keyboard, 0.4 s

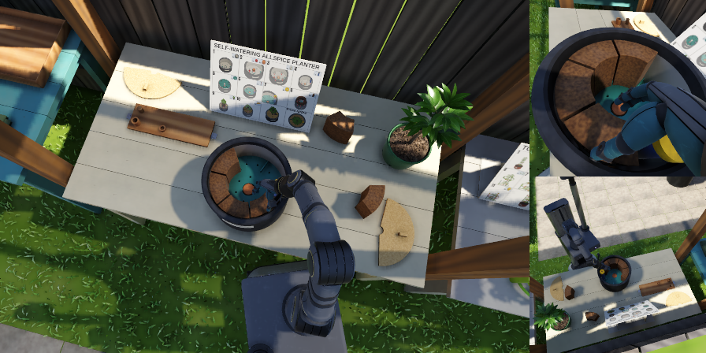R -9 1198 269, -23 86 -46, -53 28 80, 67, tips 13 2 106, 20 82 106, 6 82 105. Base. Camera 1395, 0 96 28, 100 0 0

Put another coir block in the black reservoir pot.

> d49 r59 w36 i3 e14 l5 z7 thumb 0 4 1
